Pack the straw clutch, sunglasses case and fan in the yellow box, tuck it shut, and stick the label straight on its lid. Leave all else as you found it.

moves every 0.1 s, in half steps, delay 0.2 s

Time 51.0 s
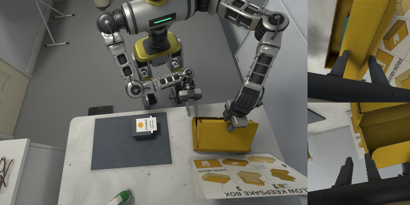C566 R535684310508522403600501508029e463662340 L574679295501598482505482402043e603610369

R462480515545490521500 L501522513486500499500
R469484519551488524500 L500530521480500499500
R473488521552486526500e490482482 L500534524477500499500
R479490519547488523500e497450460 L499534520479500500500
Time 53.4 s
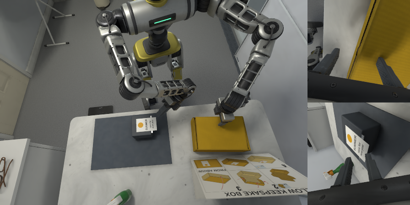C566 R493694316432558455548582532028e470627323 L572702313500600500506500400080e605619371

hold
hold
hold
L501504501
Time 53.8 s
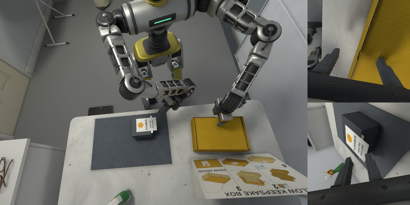C566 R493694316432557454547582532028e470627323 L572706314500600500506500400080e605621371

L501508501
Le496496496
hold
hold
hold
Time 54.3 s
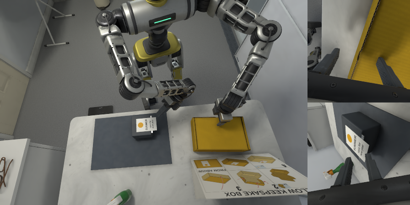C566 R493694316432557454548582532028e470627323 L572706314500600499506499400080e605620371

L501472501
L503440497503500500460
L507420478497500500460
L515424463494500500460
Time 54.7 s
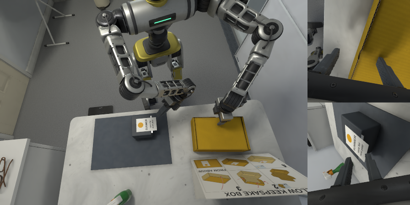C566 R493695316432557455547582532028e470627323 L573702314500600500506500400080e605619371

L527434446494500500460
L538444437492500499464
L551458436489500499500e491486487
L563472439489500499500e489492491
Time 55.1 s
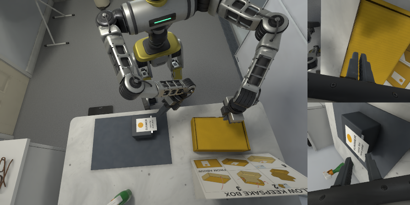C566 R493694316432557454547582532028e470627323 L577687305500600496506496400000e605613371

L576482441490500498500e488500489
L575488446492500499500
L549494467494500500500
hold
